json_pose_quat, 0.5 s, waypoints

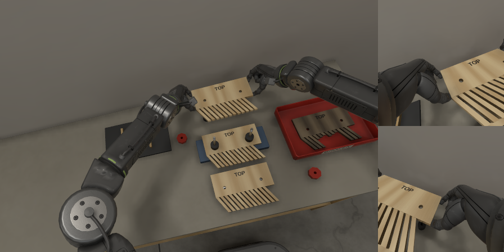R 695 -103 132, 0 46 -89, 100 0 0, 27, tips 11 11 104, 13 66 105, 5 36 62, -8 34 56, -18 32 50. L 690 100 131, 2 -46 -89, -100 -5 0, 27, tips 11 -12 105, 13 -66 106, 6 -36 62, -8 -34 55, -18 -32 50. Base. Camera 268 114 814, 44 2 -90, -19 -97 -11
{"right": {"position": [0.695, -0.103, 0.132], "rotation": [0.169, -0.688, -0.685, -0.168], "gripper": 0.027, "thumb": [0.011, 0.011, 0.104], "index": [0.013, 0.066, 0.105], "middle": [0.005, 0.036, 0.062], "ring": [-0.008, 0.034, 0.056], "little": [-0.018, 0.032, 0.050]}, "left": {"position": [0.690, 0.100, 0.131], "rotation": [0.165, 0.703, -0.670, 0.173], "gripper": 0.027, "thumb": [0.011, -0.012, 0.105], "index": [0.013, -0.066, 0.106], "middle": [0.006, -0.036, 0.062], "ring": [-0.008, -0.034, 0.055], "little": [-0.018, -0.032, 0.050]}, "base": [0.000, 0.000, 0.000]}

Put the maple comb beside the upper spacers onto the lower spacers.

{"right": {"position": [0.594, -0.097, 0.137], "rotation": [0.171, -0.690, -0.682, -0.172], "gripper": 0.026, "thumb": [0.025, 0.013, 0.104], "index": [0.015, 0.066, 0.105]}, "left": {"position": [0.592, 0.094, 0.136], "rotation": [0.170, 0.696, -0.676, 0.173], "thumb": [0.024, -0.012, 0.104], "index": [0.015, -0.067, 0.106], "little": [-0.018, -0.033, 0.049]}}
